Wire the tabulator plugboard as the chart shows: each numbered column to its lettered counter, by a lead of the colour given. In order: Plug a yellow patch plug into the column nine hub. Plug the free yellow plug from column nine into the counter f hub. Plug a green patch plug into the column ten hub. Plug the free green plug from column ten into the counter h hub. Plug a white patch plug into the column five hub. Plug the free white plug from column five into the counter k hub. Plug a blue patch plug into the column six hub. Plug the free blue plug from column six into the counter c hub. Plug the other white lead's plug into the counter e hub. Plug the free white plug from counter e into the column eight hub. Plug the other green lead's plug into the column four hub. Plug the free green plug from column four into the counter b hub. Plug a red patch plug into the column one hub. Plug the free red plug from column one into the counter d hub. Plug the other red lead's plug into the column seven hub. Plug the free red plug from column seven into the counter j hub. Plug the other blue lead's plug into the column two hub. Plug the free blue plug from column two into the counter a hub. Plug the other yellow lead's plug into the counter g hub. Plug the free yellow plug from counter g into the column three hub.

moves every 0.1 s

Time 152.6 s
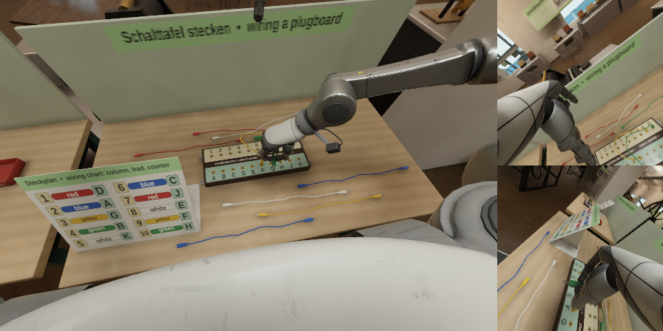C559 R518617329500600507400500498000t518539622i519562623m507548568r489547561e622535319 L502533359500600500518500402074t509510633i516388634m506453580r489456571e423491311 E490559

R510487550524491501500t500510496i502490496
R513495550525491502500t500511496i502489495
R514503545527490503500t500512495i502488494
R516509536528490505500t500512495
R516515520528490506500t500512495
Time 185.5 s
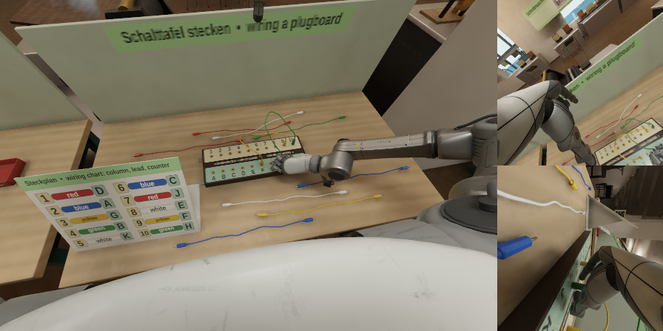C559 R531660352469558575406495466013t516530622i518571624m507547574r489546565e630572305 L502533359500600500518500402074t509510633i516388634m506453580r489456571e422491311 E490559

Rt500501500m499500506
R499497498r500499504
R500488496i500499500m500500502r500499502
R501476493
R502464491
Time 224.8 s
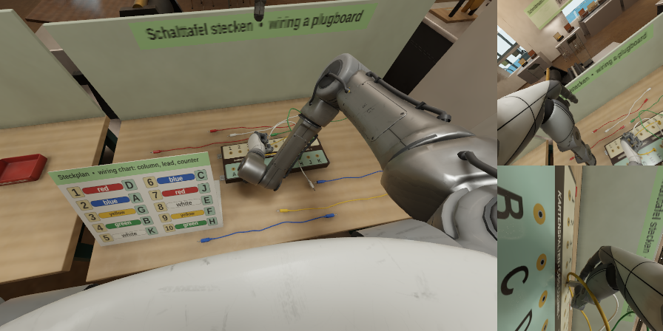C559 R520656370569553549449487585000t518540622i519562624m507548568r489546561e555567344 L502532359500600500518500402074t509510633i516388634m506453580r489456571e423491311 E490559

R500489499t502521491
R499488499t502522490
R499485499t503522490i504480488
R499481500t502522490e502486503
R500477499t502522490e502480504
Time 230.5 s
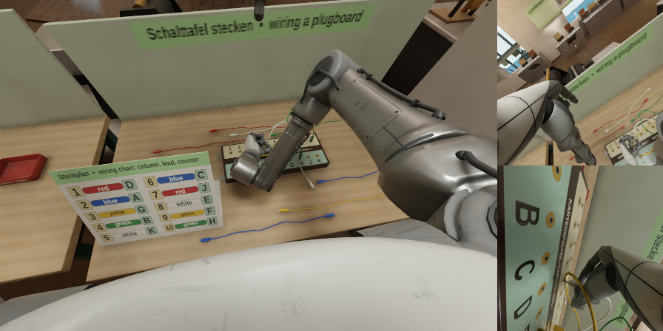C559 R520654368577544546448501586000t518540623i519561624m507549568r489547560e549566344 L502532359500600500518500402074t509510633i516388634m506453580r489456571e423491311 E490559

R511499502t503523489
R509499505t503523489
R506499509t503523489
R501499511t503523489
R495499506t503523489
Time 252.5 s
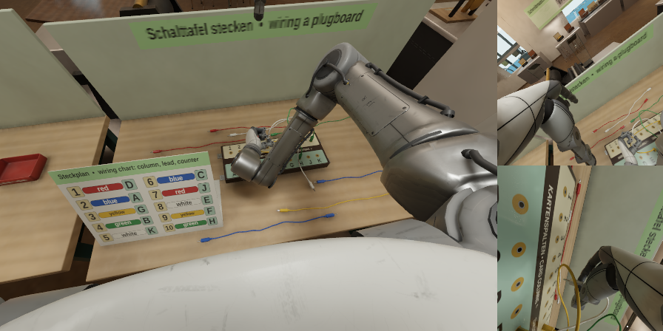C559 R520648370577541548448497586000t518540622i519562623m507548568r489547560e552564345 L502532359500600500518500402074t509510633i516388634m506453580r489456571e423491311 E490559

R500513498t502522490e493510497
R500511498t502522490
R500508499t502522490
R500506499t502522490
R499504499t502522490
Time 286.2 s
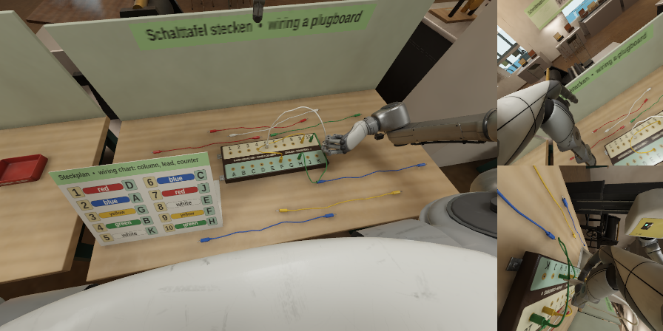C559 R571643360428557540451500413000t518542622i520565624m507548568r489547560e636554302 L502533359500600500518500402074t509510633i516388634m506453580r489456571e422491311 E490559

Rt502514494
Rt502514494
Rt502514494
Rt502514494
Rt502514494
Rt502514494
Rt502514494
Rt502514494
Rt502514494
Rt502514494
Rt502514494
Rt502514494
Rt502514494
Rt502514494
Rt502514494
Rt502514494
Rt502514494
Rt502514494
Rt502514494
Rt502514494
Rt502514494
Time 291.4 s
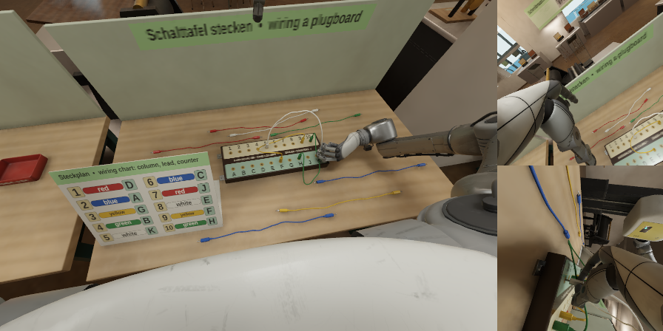C559 R571656361422548540451493413000t518542622i519565624m507548568r489547560e630569305 L502533359500600500518500402074t509510633i516388634m506453580r489456571e422491311 E490559

Rt502514494
Rt502514494
Rt502514494
Rt502516493i502484491
R500501498t502522490i503479488
R500502498t503522489i504478487
R499504498t502522490
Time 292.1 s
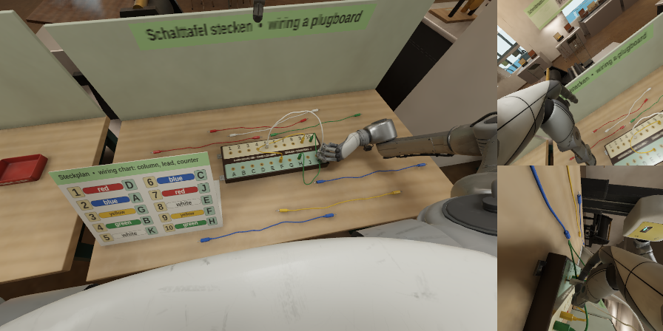C559 R571657361422548540451493413000t518543622i519565624m507548568r489547560e630570305 L502533359500600500518500402074t509510633i516388634m506453580r489456571e422491311 E490559

R499506499t502522490
R499507499t503522490
R500508498t503522490
R500509498t503522490i504478488
R499509498t502522490
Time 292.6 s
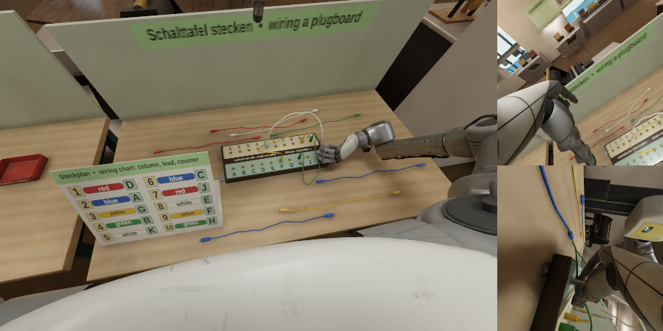C559 R571659361422547540451493413000t518543621i518565624m507548568r489547560e629572306 L502533359500600500518500402074t509510633i516388634m506453580r489456571e422491312 E490559

R499506499t502522490
Rt502522490
R499503499t502522490
R499501499t502522490
Rt502522490
Rt502522490
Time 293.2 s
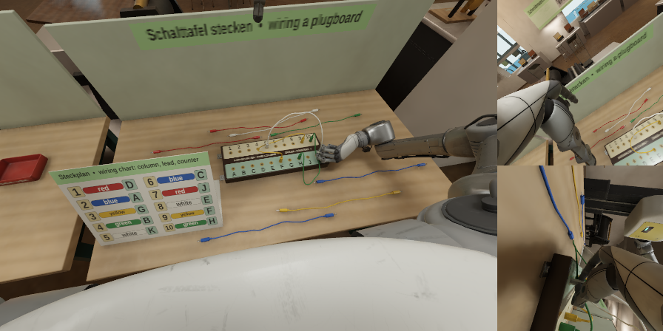C559 R571659361422548540451493413000t518543621i518565624m507548568r489547560e629572306 L502533359500600500518500402074t509510633i516388634m506453580r489456571e422491312 E490559

R499501498t502522490
Rt502522490
Rt502522490
Rt502522490
Rt502522490
Rt502522490
Rt502522490
Rt502522490
Rt502522490
Rt502522490
Rt502522490
Rt502522490
Rt502522490
Rt502522490
Rt502522490
Rt502522490
Rt502522490
Rt502522490
Rt502522490
Rt502522490
Rt502522490
Rt502522490
Rt502522490
Rt502522490
Rt502522490
Rt502522490
Rt502522490
Rt502522490
Rt502522490
Rt502522490
Rt502522490
Rt502522490
Rt502522490
Rt502522490
Rt502522490
Rt502522490
Rt502522490
Rt502522490
Rt502522490
Rt502522490
R499499499t502522490
Rt502522490
Rt502522490
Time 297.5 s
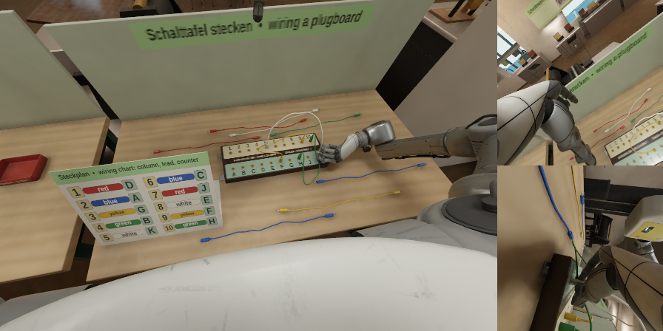C559 R571659361422548540451493413000t518543622i518565624m507548568r489547560e629571306 L502533359500600500518500402074t509510633i516388634m506453580r489456571e422491311 E490559

Rt502522490
R499499499t502522490
Rt502522490
Rt502522490
Rt502522490
Rt502522490
Rt501515493i503484491m500500502r500499502
Rt499501498i501495496m500498507r500497507
Rt498490500i499504499m500499508r500498508
Rt498488501i499506500m500500507
Rt498488501i499506501m500500506r500499505
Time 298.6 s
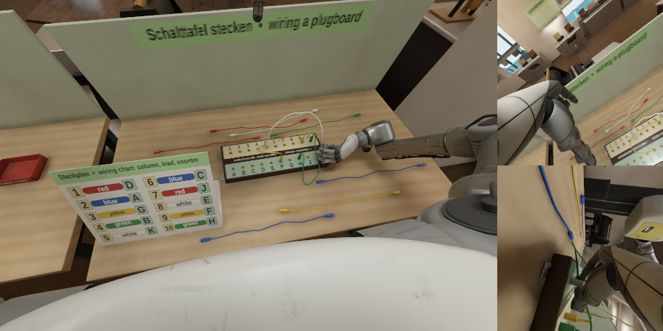C559 R571659361422548540451493413007t517535622i518569623m507547576r489545568e629572305 L502533359500600500518500402074t509510633i516388634m506453580r489456571e422491311 E490559

Rt499495501
Rt500499500i500500501
R499497498t500501500i500499500
R502491497
R506483495t500501500
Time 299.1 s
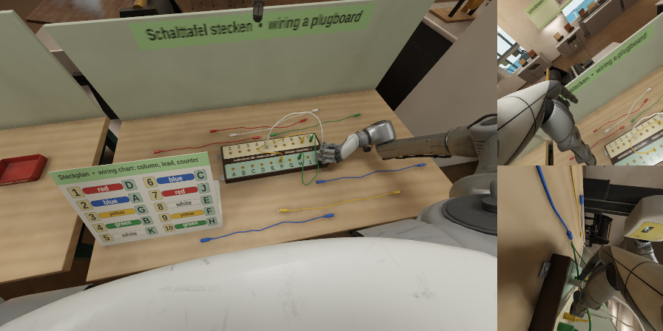C559 R571658360422548540451493413013t516530622i518571624m507547580r489543571e630570305 L502533359500600500518500402074t509510633i516388634m506453580r489456571e422491311 E490559

R510472490
R514465485
R521460478
R526459472
R531461467497498497500
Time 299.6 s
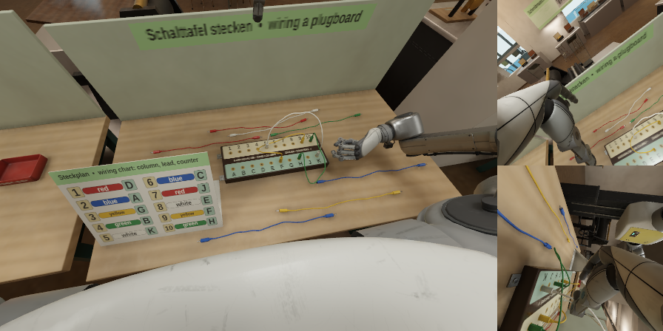C559 R581640352422548541451493413012t516530622i518571624m507547580r489543571e640554295 L502533359500600500518500402074t509510633i516388634m506453580r489456571e422491311 E490559

R535466465495495493500
R542473470492493488500
R548479476490491484500
R553484482489490481500
R556488487490490480500e497488505
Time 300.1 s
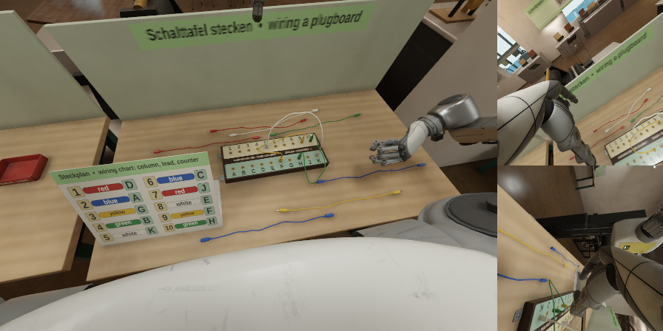C559 R605627337433570524459492409012t516531622i518571624m507547580r489543571e644537285 L502533359500600500518500402074t509510633i516388634m506453580r489456571e422491311 E490559

R557491491491491480500
R557494494492491480500
R557497496493491480500
R557499498493490479500
R556502501494489477500
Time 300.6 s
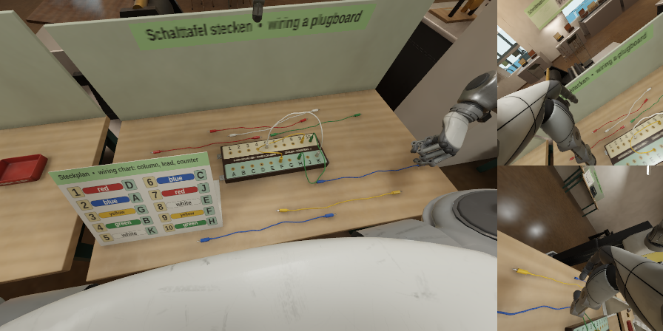C559 R637626333459591504472492404012t516531622i518571624m507547580r489543571e642535289 L502533359500600500518500402074t509510633i516388634m506453580r489456571e422491311 E490559

R554505504495488474500
R550510507496488472500
R544515510497487471500
R535521516499486470500e484512530
R527527520501485469500
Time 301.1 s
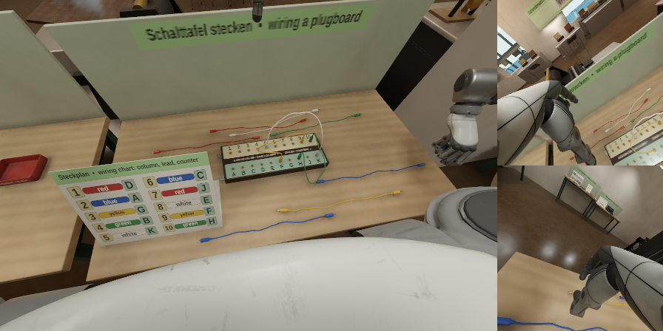C559 R664633338506600494490495401012t516531622i518571624m507547580r489543571e637539300 L502533359500600500518500402074t509510633i516388634m506453580r489456571e422491311 E490559

R519533524502485470500
R513537525503486471500
R511538523504486473500
R510537519505487476500
R509532514504492484500
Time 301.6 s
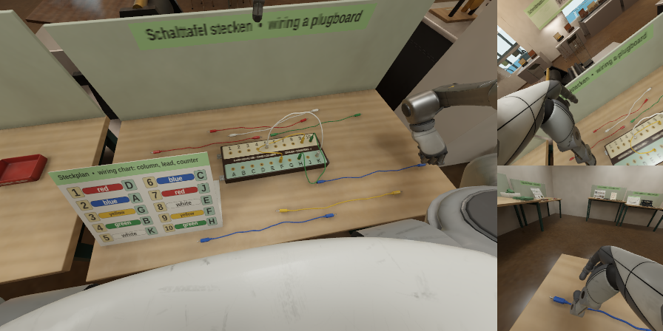C559 R675652350552585506514499401012t516531622i518571624m507547580r489543571e627553314 L502533359500600500518500402074t509510633i516388634m506453580r489456571e422491311 E490559

R508526509502496493500
R505516504
R501506500501499499500
hold
hold
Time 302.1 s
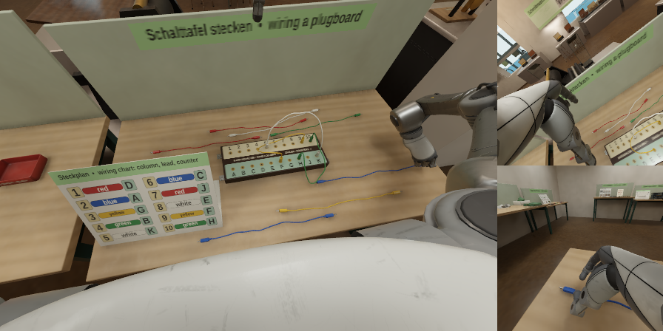C559 R677660353557582510517500401012t516531622i518571624m507547580r489543571e622561317 L502533359500600500518500402074t509510633i516388634m506453580r489456571e422491311 E490559

hold
hold
hold
R499498500
hold
hold
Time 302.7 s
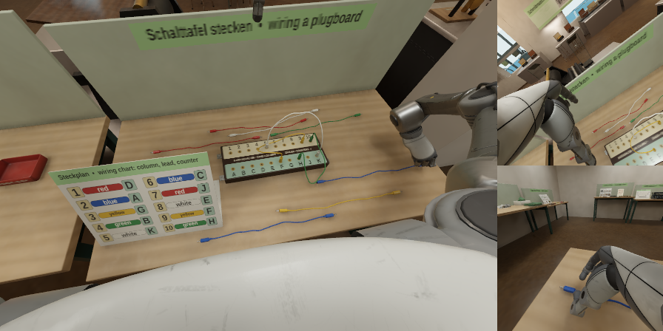C559 R677660353557582510517500402012t516531622i518571624m507547580r489543571e622561317 L502533359500600500518500402074t509510633i516388634m506453580r489456571e422491311 E490559

hold
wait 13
R505505497
R510512495
R512516495
R510515496
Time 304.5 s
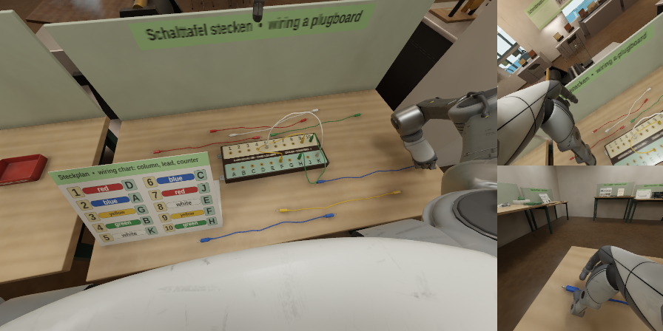C559 R681665352557582510517500401012t516531622i518571624m507547580r489543571e621568316 L502533359500600500518500402074t509510633i516388634m506453580r489456571e422491311 E490559

R507516496
R505515497
R503511497
R500506498
R499502498
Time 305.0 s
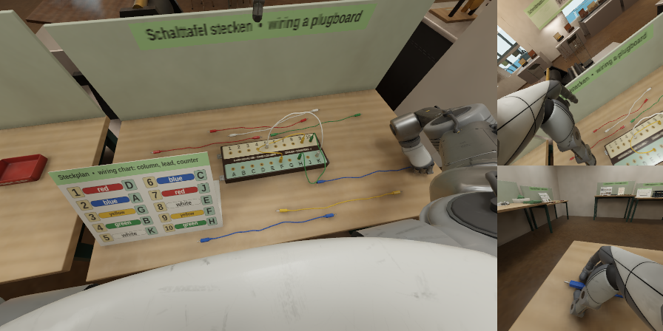C559 R684672352557582510517500401012t516531622i518571623m507547580r489543571e617579316 L502533359500600500518500402074t509510633i516388634m506453580r489456571e422491311 E490559

Rt500503500i500496500
Rt501504500
Ri501496500
Rt500503501i500496501
Rt500503501i500496501
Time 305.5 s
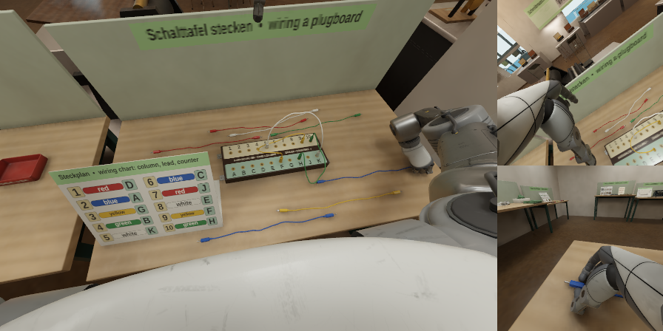C559 R685672352557582510517500402005t517535621i519566623m507547580r489543571e617579316 L502533359500600500518500402074t509510633i516388634m506453580r489456571e422491311 E490559

Rt500503501i500496501
Rt501504500i501495500
Rt501504500i501495500
Rt500502500i500498499
Rt501507498i501494497m500500498r500500498
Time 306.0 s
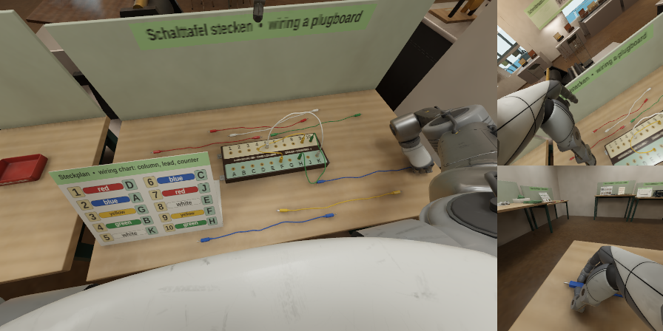C559 R685672352557582510517500402001t517537622i519562624m507547580r489543571e617579316 L502533359500600500518500402074t509510633i516388634m506453580r489456571e423491311 E490559

Rt501512496i502489494m500500496r500500497
Rt501513496i502488494r500500497
Rt501513496i502488494m500500497r500500497
Rt501513496m500500497r500500497
Rt501512496m500500497r500500497
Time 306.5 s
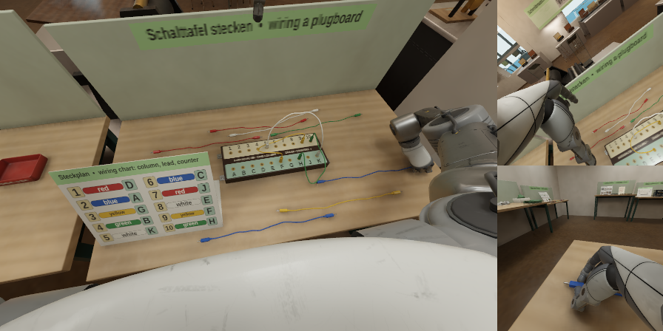C559 R684672352557582510517500402000t518538621i520561623m507547574r489543566e617579316 L502533359500600500518500402074t509510633i516388634m506453580r489456571e422491311 E490559

Rt501512496m500500497r500500497
Rt501512496m500500497r500501497
hold
Rt501512496m500501497r500501498
hold
Rt501512496m500501498r500501498
hold
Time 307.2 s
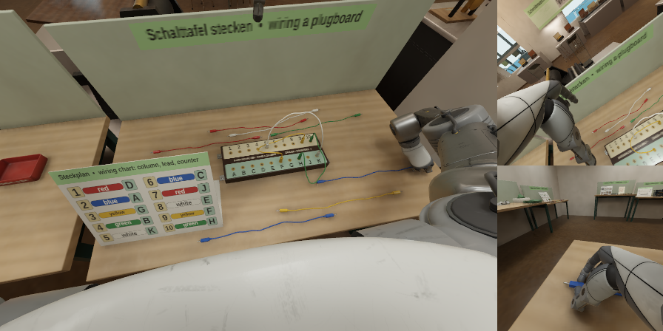C559 R684672352557582510517500402000t518538621i520561623m507548568r489545561e617579316 L502533359500600500518500402074t509510633i516388634m506453580r489456571e422491311 E490559

hold
Rt501512496r499501499
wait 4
R498493497
R496485498
R494473499
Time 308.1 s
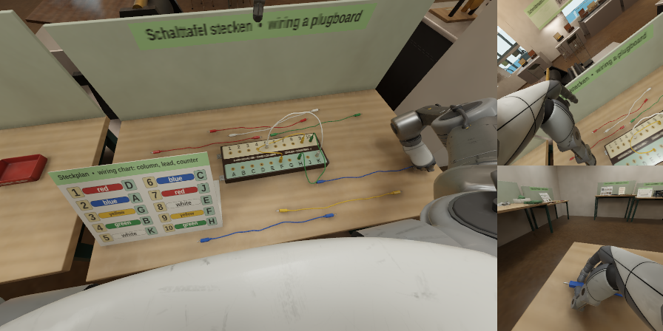C559 R683669352557582510518500402000t518538621i520561623m507548568r488546560e618575316 L502533359500600500518500402074t509510633i516388634m506453580r489456571e422491311 E490559

R489464499500500501500
R483454500499501506500
R479446502497501512500
R475443502496500516500
R472445503497500518500
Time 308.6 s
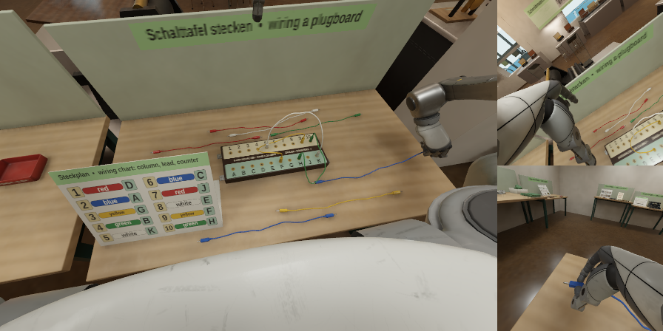C559 R673644353541591508518500402000t518538621i520561623m507548568r488546560e629548312 L502533359500600500518500402074t509510633i516388634m506453580r489456571e422491311 E490559

R465450504497501518500e506466493
R457457505496501519500
R450465507496500518500
R446473507496500517500
R443479507497500516500
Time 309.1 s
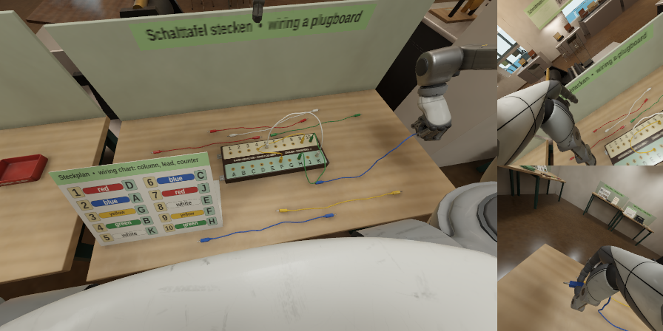C559 R647626357511599502518500402000t518538621i520561623m507548568r488546560e631534308 L502533359500600500518500402074t509510633i516388634m506453580r489456571e422491311 E490559

R441484507497500516500
R440488506497500515500
R440491507497500514500
R439494507497501513500
R438497507497501513500e486507517
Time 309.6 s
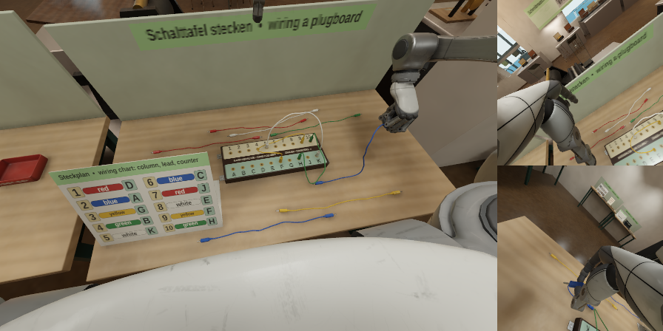C559 R615621361487599497517500402000t518538621i520561623m507548568r488546560e628534312 L502533359500600500518500402074t509510633i516388634m506453580r489456571e422491311 E490559

R438498507498500512500
R439499507498500512500
R439500507498500513500
R439500507498500513500
R439501506498500514500
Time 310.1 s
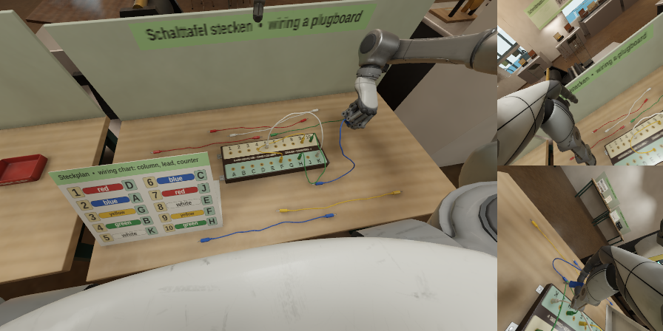C559 R582621365467594494518500402000t518538621i520561623m507548568r488546560e621538320 L502533359500600500518500402074t509510633i516388634m506453580r489456571e422491311 E490559

R439501506498500514500e479516519
R439502507498500515500e477518520
R439502507497500517500e476522518
R439504507497501519500e476529517
R440507507497501521500e475533515
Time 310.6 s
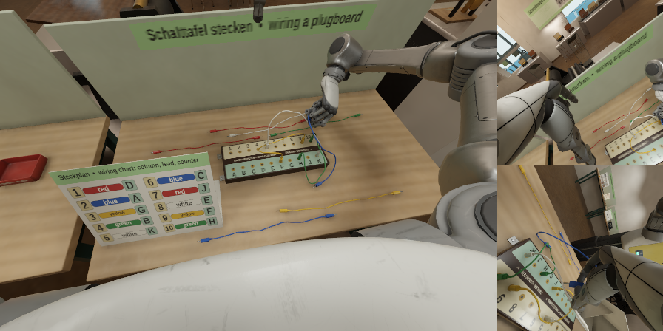C559 R550622369441580489518499402000t518538621i520561623m507548568r488546560e610548329 L502533359500600500518500402074t509510633i516388634m506453580r489456571e423491311 E490559

R444514506496500525500e472541513
R449523506496500527500t501513496e468549511
R462533504497501519500t501513496
R475539501t501512496
R486536500501501503500t501513496i502487494
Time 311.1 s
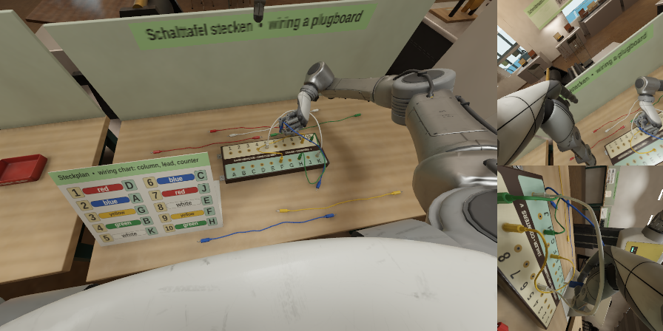C559 R529637371420558484518499402000t518539622i520561623m507548568r488546560e595569334 L502533359500600500518500402074t509510633i516388634m506453580r489456571e423491311 E490559

R494529499t501513495
R498516498t501513495i501487493
Rt501513495
Rt501511496i501488494
Rt500507498i501493497m500501499
